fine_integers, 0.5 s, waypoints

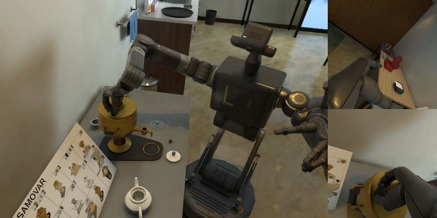R 498 -422 284, 0 0 -100, -6 -100 0, 20, tips 17 30 124, 24 64 125, 5 65 125, -10 43 56, -22 42 51. L 492 242 465, 73 -64 -24, -66 -75 -1, 96, tips 15 12 123, 21 -106 124, 4 -106 125, -13 -107 122, -28 -104 102. Base. Camera 1093 185 921, -69 -41 -60, -55 83 6
49838,-42174,28448,31390,-893,4,2033,1670,2958,12375,2387,6437,12482,544,6545,12486,-1027,4316,5608,-2216,4209,5093,49249,24224,46454,20429,-7689,16060,9600,1506,1196,12310,2111,-10564,12424,395,-10618,12530,-1256,-10690,12154,-2810,-10439,10221,0,0,0

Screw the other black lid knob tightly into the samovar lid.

49593,-42170,28440,29896,9588,-18,2903,1620,2474,12395,2411,6978,12508,545,7077,12495,-1077,4272,5554,-2179,4213,5101,49069,24186,46514,20413,-7688,16065,9600,1504,1195,12310,2111,-10563,12425,395,-10616,12531,-1257,-10691,12154,-2811,-10438,10222,-17,2,-2
